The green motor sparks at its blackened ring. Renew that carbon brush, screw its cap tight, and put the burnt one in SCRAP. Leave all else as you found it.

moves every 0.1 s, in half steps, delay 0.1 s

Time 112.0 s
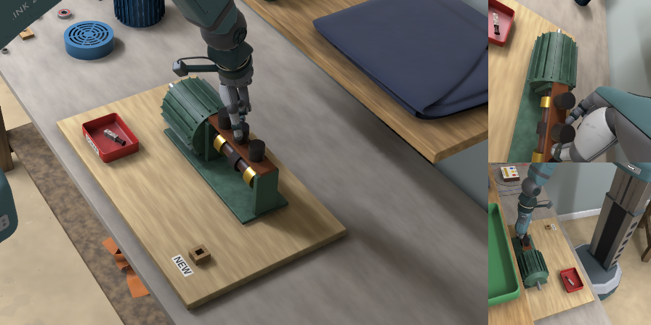C542 R505739536517590461513537592022t515521625i516572625m506543574e458612487

hold
R500500500501504502500t500506500i500496500
R500500500501506502500
R500500500501508504500i500496500
R502498501501512504500t500499500
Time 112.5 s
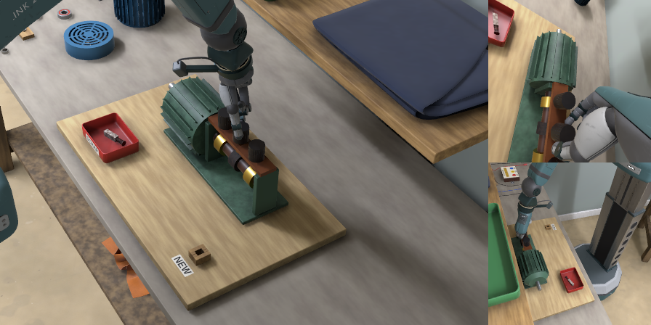C542 R505739536515591461515537592017t515524625i516570625m506543574e458612487

R504498501502524508500t501509498i501492498m500500499
R506500500504540514500t502518495i502484495m500500497
R508500498506562517500t502522493i502482494
R509498496509580520500t501514496i500489497m500500497
R511498493513588519500t501511498i500493499m500500497
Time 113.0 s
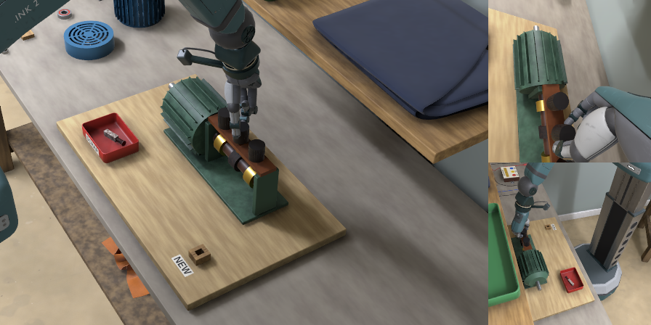C542 R505739537489593464545537581014t515526624i516567625m506543571e461614486

R508500492517590516500t501510498m500500497
R508500490519590516500i502491498m500500497
R505500488522590515500m500500497
R503502487528590511500
R500502485531584508500t501511497i501490497m500500497
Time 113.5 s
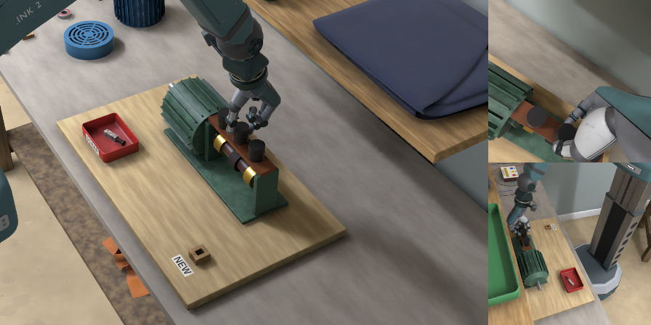C542 R505739536460592505589537528015t515526624i516568625m506543567e462611483

R497500488530568505500t502513497i501487497
R497500490523548502500t502516496i501485496m500501498
R498500494513524501500t502518495i502483495m500501498
R499500496504508501500t502520494i502481494
Rt502523492i502479493m500501499
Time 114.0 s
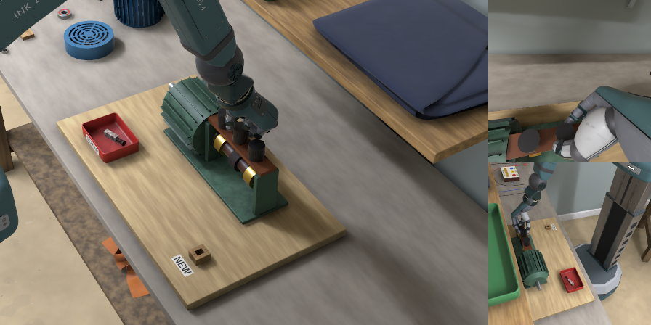C542 R505739536468586541593537494015t515526624i516567625m506544563e462608481

hold
Rt502518495i502485496
R498498499496496501500t500506499i501495499
R498498501494490502500t500499500i501501500m500499500
R499498502486478502500t500497500i500503500
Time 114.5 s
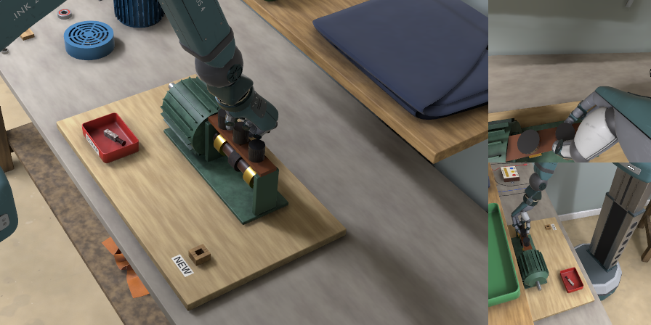C542 R506739535468586540593537494016t516525625i516568625m506545563e462608481

R500498506479462499500i500503500
R501498512472438497500
R500500515469420494500
R497500513471412491500t499498500m500500503
R497498511476408488500i499501500m500499506
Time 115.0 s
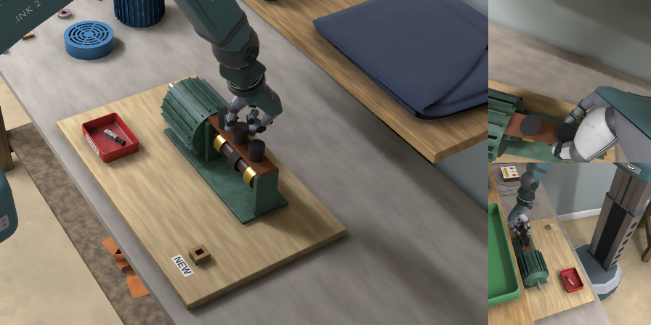C542 R505739536461592500587537534020t516523624i517571625m506544563e462613484

R494498510479408485500
R491500506483408484500m500500506
R489500505486408479500m500500505
R489500505488410478500m500500505
R490500503493428479500i500501500
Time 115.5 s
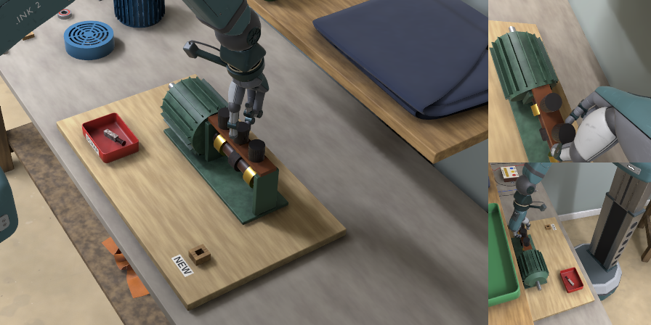C542 R505739536495592462538537585021t515521624i516572625m506543572e460614487

R494500500496448485500
R498500499497472490500
hold
hold
R501500502501504502500t500506500i499497500
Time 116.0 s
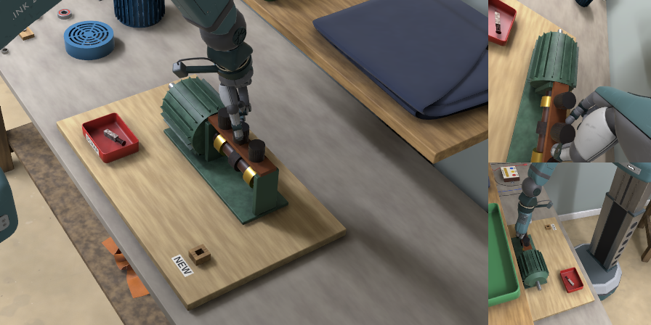C542 R505739536517591461513537592022t515521624i516573625m506543574e458612487

R500500500501506502500
R500500500501508502500i500496500
R502500499501512504500t500499500i500496501
R504500501502524508500i500496500
R506500500504540514500t500506499
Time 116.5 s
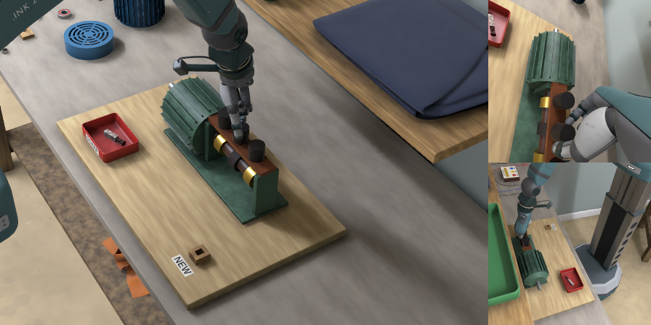C542 R505739537511591461520537591018t515524625i515569626m506543574e459613487

R508500498506560517500t502516496i502490497m500500498
R509498496509578520500t503525493i503482494m500500497
R509498494513588519500t503526492i503480493m500500497
R509500494515590517500i503478493m500500497
R508500492519590516500t503520494i502482495m500500497
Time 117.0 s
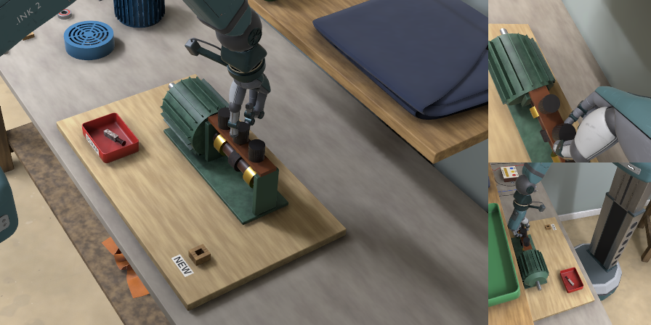C542 R505739536473593475567537565013t514527624i516567625m506543571e462614485

R505500488522588513500t504522493i502481494m500500497
R503500487525586510500t504524492i502479493m500500497
R501500487529584509500m500500497
R499500488528568505500m500500497
R497500490523546502500m500500497
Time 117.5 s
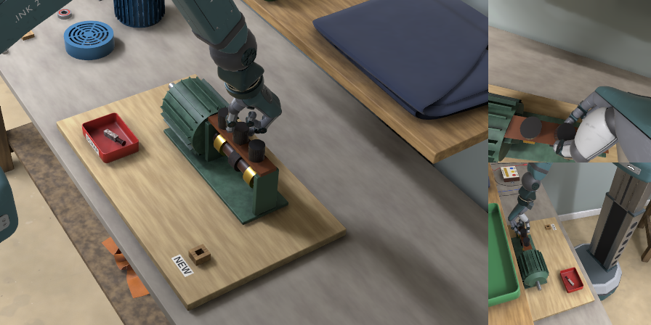C542 R505739536463589526593537507013t515527624i516567625m507543566e462609482

R498500494513524503500
hold
Rm500501499
hold
Rt503518495i502484495
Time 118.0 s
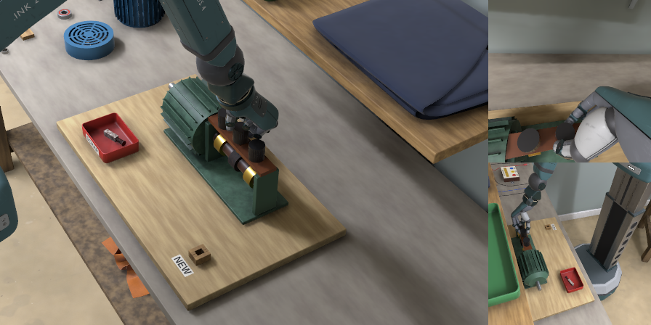C542 R506739535468586539593537495014t515526624i516567625m507544563e462609481

R498498501498496501500t501506499i501495499
R499498502494492502500t500499500i500501500m500499501
R501498504488478501500t500497500i500503500
R500498506479462499500t499497499i499504500
R501498510472440497500i500503500
R500498515469420494500t500497500
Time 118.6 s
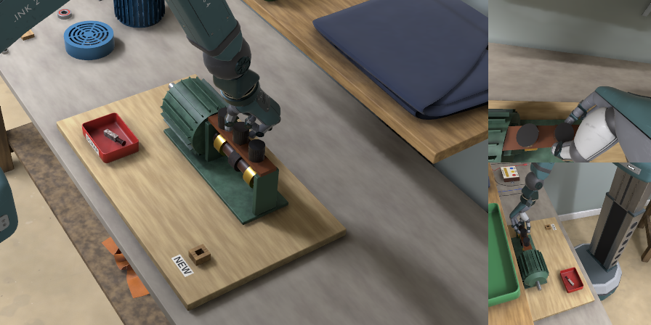C542 R506739535461590521592537511019t515523624i516571625m507543564e463610482

R497500513473412491500t500498500m500500505
R497500511476410488500i499500500m500500506
R494500508481408484500i499501500m500500506
R491500506483408484500m500500506
R489500507487410481500
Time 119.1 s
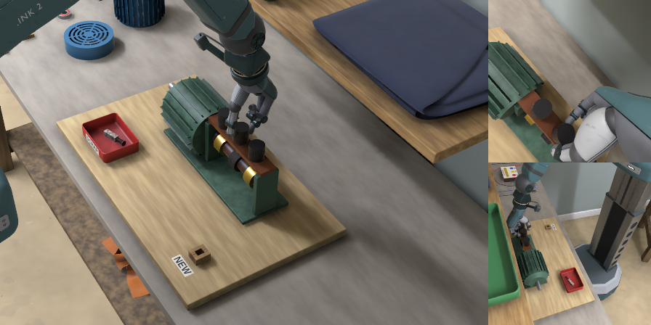C542 R505739536477593471561537570022t515520624i515572625m507543570e461615486

R489500505490414478500
R490500503493428479500
R494500500494448485500
R496500499497472490500
hold
